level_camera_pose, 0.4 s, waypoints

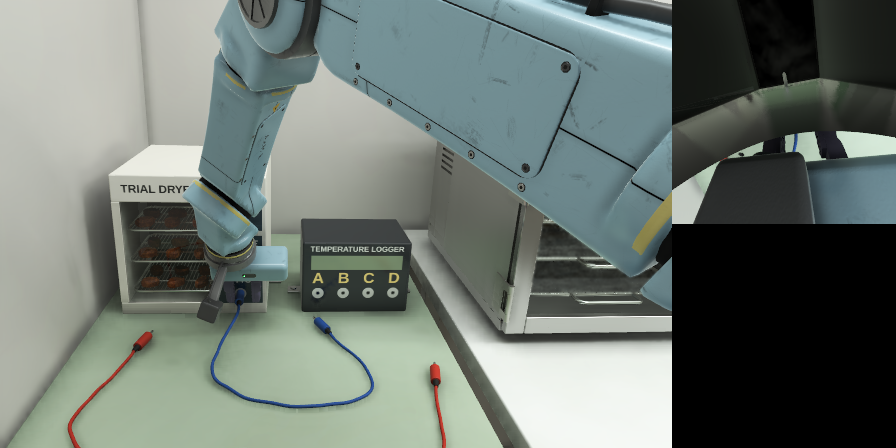R -138 349 691, -4 89 45, 99 0 10, 25. Camera 396, 1 32 95, 100 -4 0
R466587423496589545599500510025

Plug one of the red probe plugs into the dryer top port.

R457580412497590544600500508025
